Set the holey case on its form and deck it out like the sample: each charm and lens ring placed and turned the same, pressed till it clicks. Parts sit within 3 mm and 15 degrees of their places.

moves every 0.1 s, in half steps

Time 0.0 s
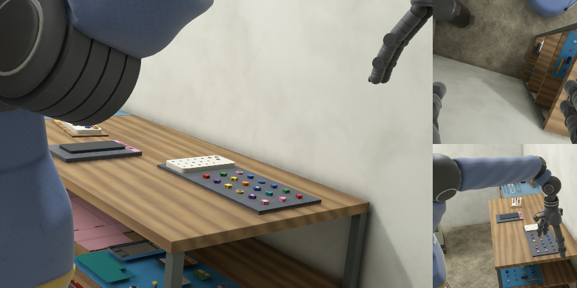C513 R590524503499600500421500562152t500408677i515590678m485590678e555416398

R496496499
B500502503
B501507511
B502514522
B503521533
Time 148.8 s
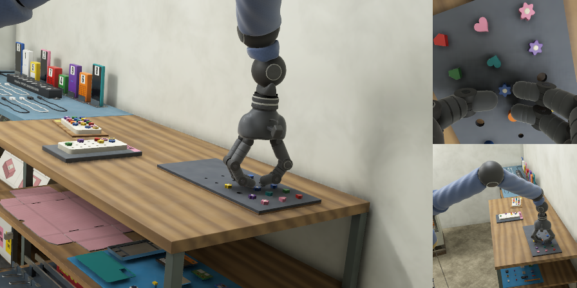C513 R533602601500600500405500470016t500480658i515519660m485519660e510453510

hold
R498498499
hold
hold
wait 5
Rt500505500i500495500m500495500
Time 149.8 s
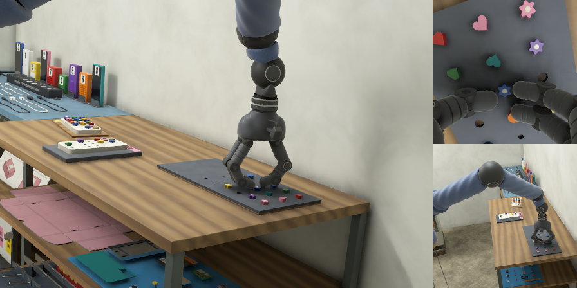C513 R533603601500600500405500470016t500480658i515519660m485519660e511454510

R498498499
Ri500495500m500495500
Rt500503500i500495499m500494499
Rt500499500i500499499m500495500
Rm500495500
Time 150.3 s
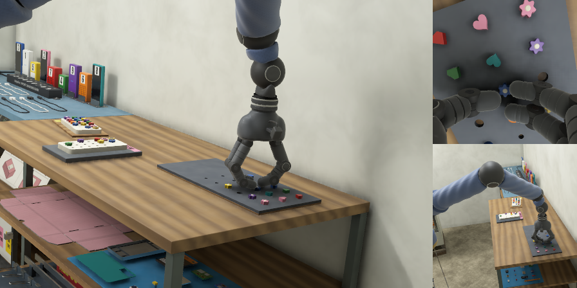C513 R533603601500600500405500470006t500483659i515514661m485510660e511454511

Rt500501499i500498499m500500499
Rt500502499i500498499m500501499
Rt500503499i500497499
hold
Rt500502499
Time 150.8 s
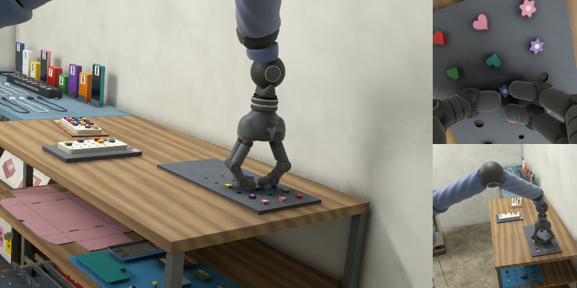C513 R533603601500600500405500470006t500484659i515515661m485510659e511454511

hold
hold
R499478498
R496458499
R484448506
R469450514500502500500
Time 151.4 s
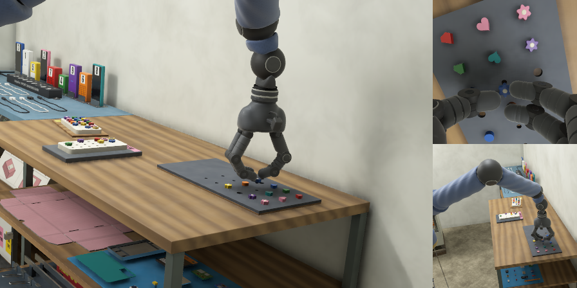C513 R531597602500600500405500470006t500484659i515515661m485510659e509451509

R446460528499504502500
R424470541499506502500
R409484551500506500500
R403490556500506500500
R401496555500506500500e508530552
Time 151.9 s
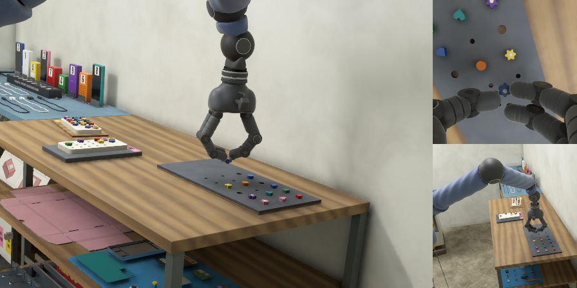C513 R513591613500600500403500475006t500484659i515515661m485510659e509452515

R399496556499508502500e506532558
R401496557501508502500
R403498556502508501500
R409498551500508500500
R414498546499506502500e506546560
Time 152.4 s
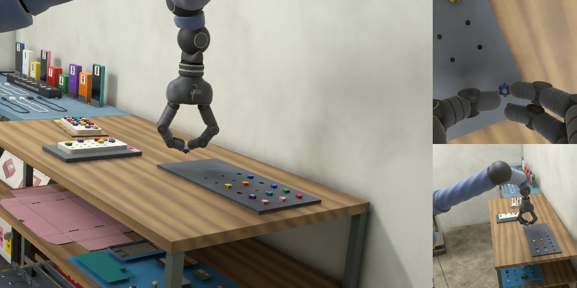C513 R488591629500600500402500482006t500484659i515515661m485510659e510459531

R420496546501506502500e501540556
R423496543502506501500e489522559
R423496543502506501500e475496566
R418496545499506502500e458470573
R413496548501506502500e451468577
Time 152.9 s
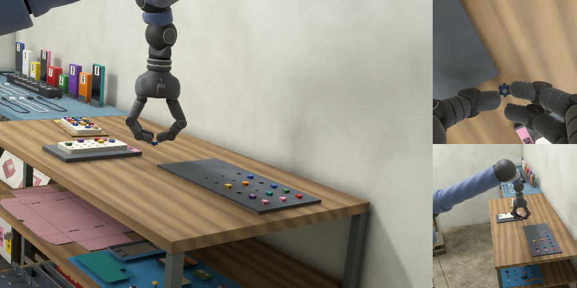C513 R468591641500600499401500487006t500484659i515515661m485510659e504460548

R409496551502506501500e451476577
R406496554502508501500
R408500553
R413502548501506502500
R431508538
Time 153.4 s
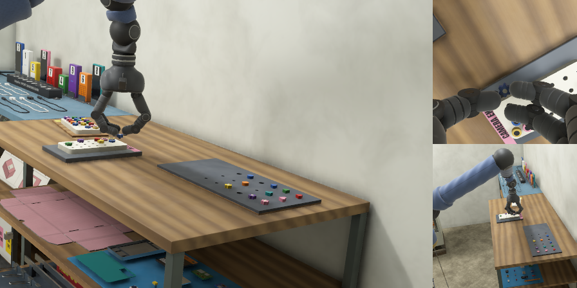C513 R445592655501600499400501493006t500484659i515514661m485510659e489453569

R448512529501502502500
R468516516501502502500
R484516506
R494512500
R498508499
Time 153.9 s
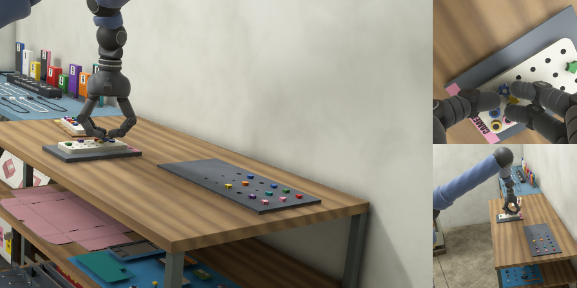C513 R437596660500600499400500495006t500484659i515514661m485510659e484454577

R498504499
R499500498
hold
hold
hold
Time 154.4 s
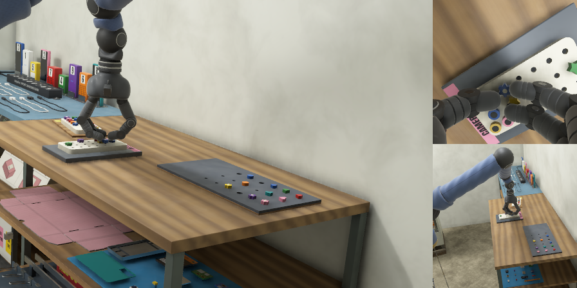C513 R437597660499600500400499495006t500484659i515514661m485510659e484454577

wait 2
R498498499
R498500499
R498502499
hold
R499500498
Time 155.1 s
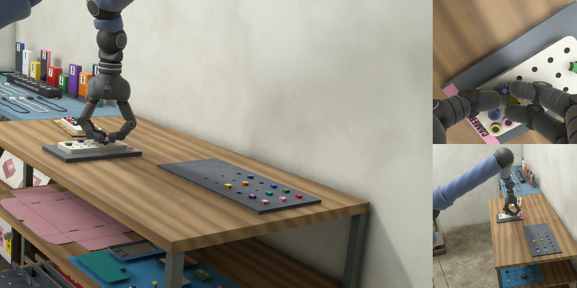C513 R437598660499600500400499495006t500484659i515514661m485510659e484454578

hold
hold
hold
R499494498
R499490498
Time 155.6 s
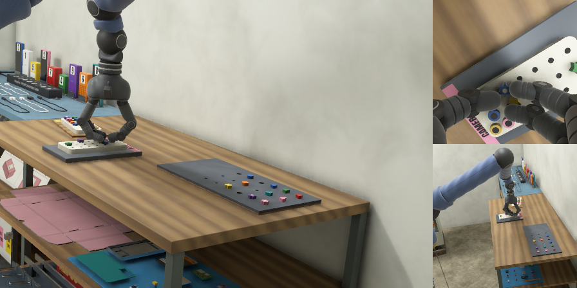C513 R437598660499600500400499495006t500484659i515515661m485510659e484455578

R499490498
R499492498
R499494498
hold
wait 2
R499498498
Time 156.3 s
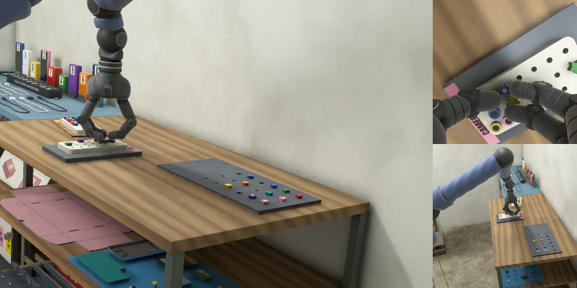C513 R437597660499600500400499495006t500484659i515515661m485510659e484454577

R498500499
R498502499
R499502498
hold
hold
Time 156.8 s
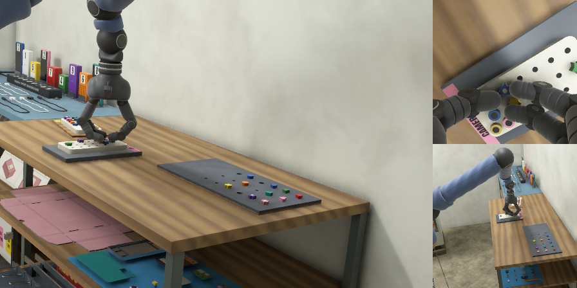C513 R437598660499600500400499495006t500484659i515515661m485510659e484455578

hold
R497494497
R499492498
R499490498
R499492498500498500500
R497494497500496500500
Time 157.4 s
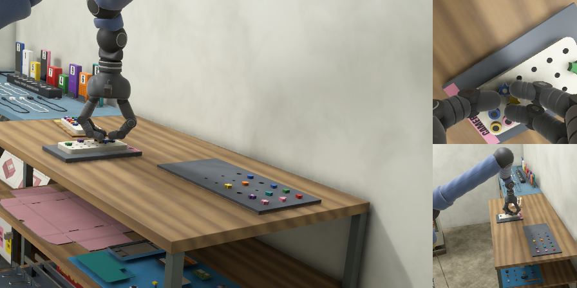C513 R437597660499600500400499495006t500484659i515515661m485510659e484454577

R499496498501496498500
R499496498
hold
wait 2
R499498498
R498500499
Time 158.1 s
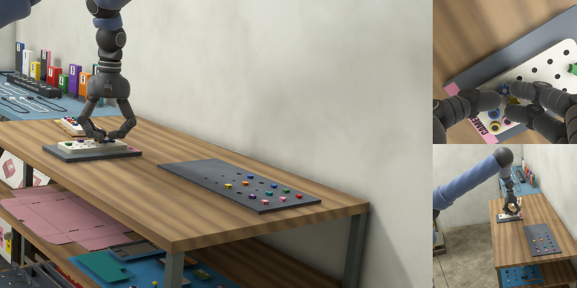C513 R437597660500600500400500493006t500484659i515515661m485510659e484454577

R498502499
R499502498
hold
hold
hold
R499494498
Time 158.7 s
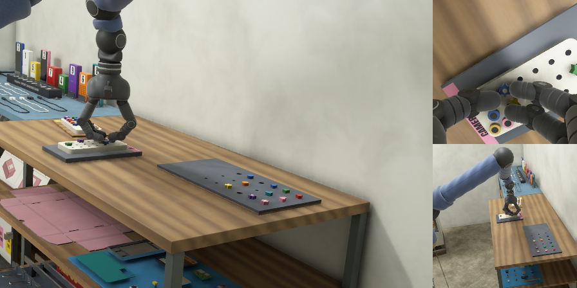C513 R437598660500600500400500493006t500484659i515515661m485510659e484454578

R499490498
R499490498
R497492497
hold
hold
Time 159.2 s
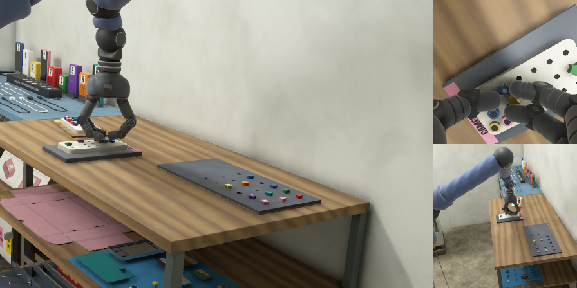C513 R437597660500600500400500493006t500484659i515515661m485510659e484453577

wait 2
R499498498
R499500498
R499500498
R498500499
R499500498
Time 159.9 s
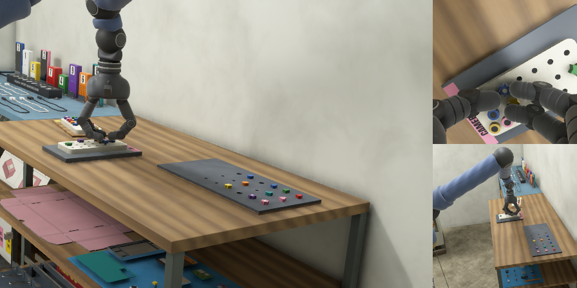C513 R437598660500600500400500493006t500484659i515515661m485510659e484454578

R499500498
hold
hold
hold
Rt500501500i500498499
Rt500499500i500499500
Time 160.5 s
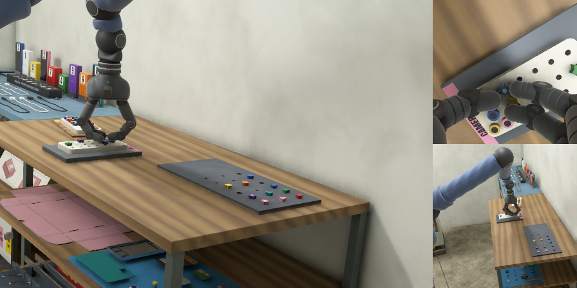C513 R437598660500600500400500493006t500484659i515514661m485510659e484454578

Rt500498500i500502500m500502500
Rt500497500i500503500m500503500
Rt500496500i500505500m500507500
Rt500498500
Rm500505501
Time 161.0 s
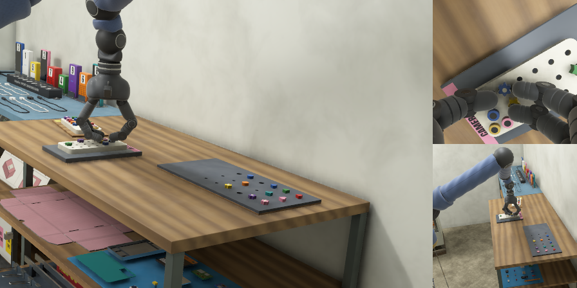C513 R437598660500600500400500493015t500480659i515518661m485516659e484454578

Ri500500499
R499494498
R499488498
R493486496501500504500
R482488491500500508500
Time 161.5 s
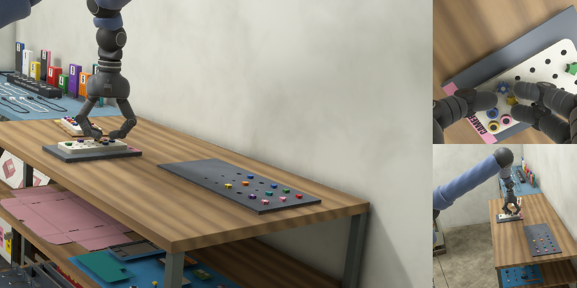C513 R436596660498600500400498493016t500480659i515518660m485518660e484454577

R479494488499500510500
R479498488499500510500
R484504489500500508500
R493510494
R497516495
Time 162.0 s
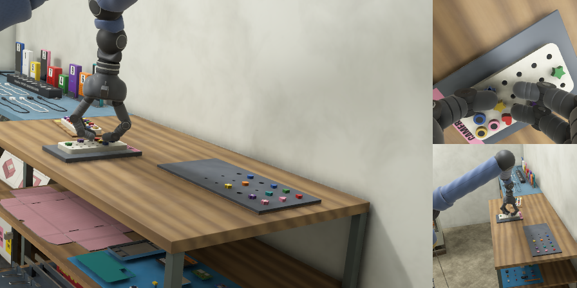C513 R433598658492600500401492493015t500480658i515518660m485518660e488457575

R499518498
R497520497t500499501
R497524497
R497524497t500498504
R497522497t500497506
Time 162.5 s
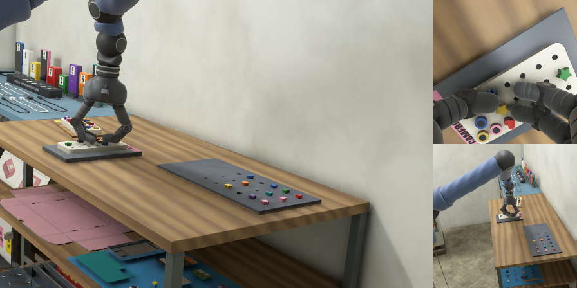C513 R433600658493600500401493493014t500482653i515518660m485518660e487457576

R495520496t500497508
Rt500496509
Rt500495509
R495516496t500495510
R495510496t500494510
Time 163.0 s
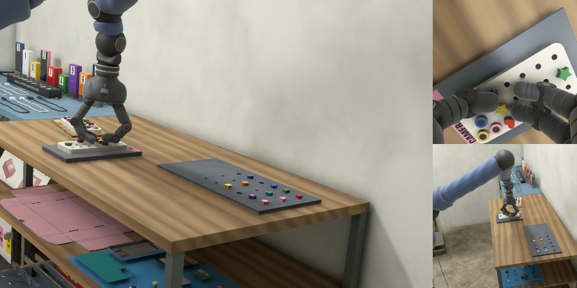C513 R433599658493600500400493493014t500482656i515518660m485518660e487457576

R495496496t500494511
R497480495t500493510
R513468489499498502500
R535464479t500495503
R559464467500498500500t500502496
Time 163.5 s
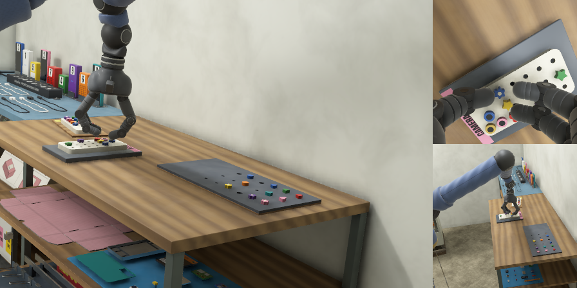C513 R437593656492600500401492492020t500475666i515518660m485518660e490456571

R579474458500496500500t500504494
R590484455t500504494
R597494453499496498500
R599496453499496496500
R596496455499496496500
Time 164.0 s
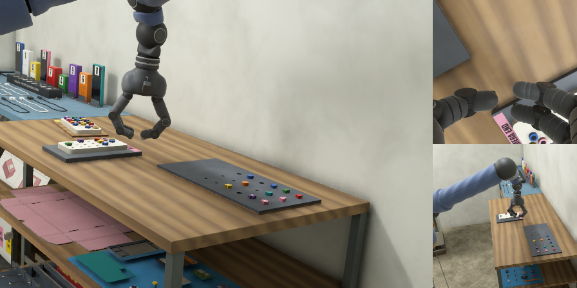C513 R461591644493600500401493488016t500480659i515518660m485518660e503461551

R597496453499496496500e532514438
R597496451499494496500e521500441
R599496451499494496500e517492440
R599494451499496496500
R599494451500496494500
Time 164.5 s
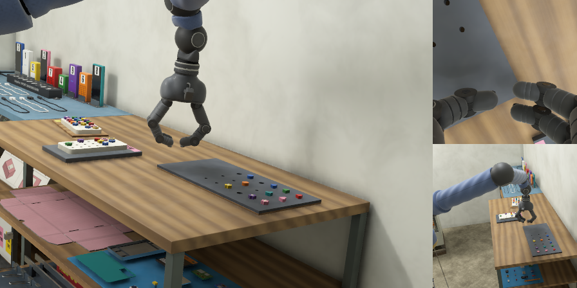C513 R487591632494600500402494484016t500480659i515518660m485518660e510462533

R599496451500496494500
R599496451499496496500
R599498451499494496500
R599496451
R598496449501496496500
